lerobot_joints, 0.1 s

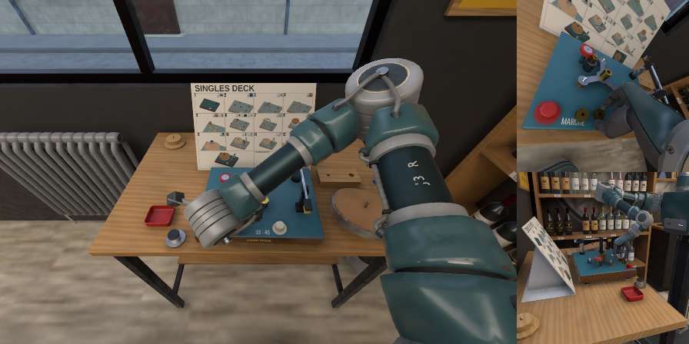R joints 105 23 -117 130 -115 96 -34, 413 -53 865, 0 0 -100, 78 -62 0, 10, tips 15 30 124, 15 64 125, 7 45 63, -10 43 56, -22 41 51. Torso joints 622. Base. Camera 132 -23 1345, 68 -18 -71, -26 -97 0
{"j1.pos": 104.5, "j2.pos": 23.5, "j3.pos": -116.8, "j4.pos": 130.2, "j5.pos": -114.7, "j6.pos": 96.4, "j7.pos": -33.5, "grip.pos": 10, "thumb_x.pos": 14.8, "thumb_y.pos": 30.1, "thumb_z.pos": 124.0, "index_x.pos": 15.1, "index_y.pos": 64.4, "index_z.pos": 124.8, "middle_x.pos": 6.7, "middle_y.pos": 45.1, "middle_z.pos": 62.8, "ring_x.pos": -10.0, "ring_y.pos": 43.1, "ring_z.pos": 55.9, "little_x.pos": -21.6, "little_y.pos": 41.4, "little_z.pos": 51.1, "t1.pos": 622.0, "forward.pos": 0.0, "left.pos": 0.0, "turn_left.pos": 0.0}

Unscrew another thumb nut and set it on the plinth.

{"j1.pos": 104.4, "j2.pos": 23.4, "j3.pos": -116.8, "j4.pos": 129.9, "j5.pos": -114.3, "j6.pos": 96.2, "j7.pos": -34.3, "grip.pos": 0, "thumb_x.pos": 16.4, "thumb_y.pos": 43.9, "thumb_z.pos": 120.1, "index_x.pos": 17.1, "index_y.pos": 52.1, "index_z.pos": 121.2, "middle_x.pos": 6.7, "middle_y.pos": 44.7, "middle_z.pos": 63.2, "ring_x.pos": -10.1, "ring_y.pos": 43.4, "ring_z.pos": 55.7, "little_x.pos": -21.2, "little_y.pos": 41.4, "little_z.pos": 51.1, "t1.pos": 622.0, "forward.pos": 0.0, "left.pos": 0.0, "turn_left.pos": 0.0}
